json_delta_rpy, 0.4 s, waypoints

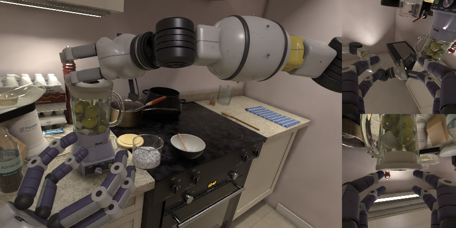R 952 185 351, 88 32 -34, -34 94 0, 93, tips 29 -60 234, 29 58 234, -29 59 234, -29 -59 234. L 686 228 200, 49 -75 45, 86 50 -9, 126, tips 30 75 235, 29 -76 234, -29 -76 234, -29 75 234. Camera 278 328 491, 76 -53 -37, -53 -84 13

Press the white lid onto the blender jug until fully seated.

{"right": {"position": {"x": -0.5, "y": 0.0, "z": -29.2}, "rotation": {"roll": -0.2, "pitch": 0.2, "yaw": 0.0}, "grip": 0.48, "thumb": {"thumb_x": 0.1, "thumb_y": -0.6, "thumb_z": 0.0}, "index": {"index_x": 0.0, "index_y": 3.2, "index_z": 0.9}, "middle": {"middle_x": 0.0, "middle_y": 1.1, "middle_z": 0.0}, "ring": {"ring_x": 0.0, "ring_y": -1.1, "ring_z": 0.0}}, "left": {"position": {"x": 0.2, "y": 0.1, "z": -0.2}, "thumb": {"thumb_x": -0.1, "thumb_y": -0.1, "thumb_z": 0.0}, "index": {"index_x": 0.0, "index_y": 0.4, "index_z": 0.0}, "middle": {"middle_x": 0.0, "middle_y": -0.4, "middle_z": 0.0}, "ring": {"ring_x": 0.0, "ring_y": 0.1, "ring_z": -0.1}}}
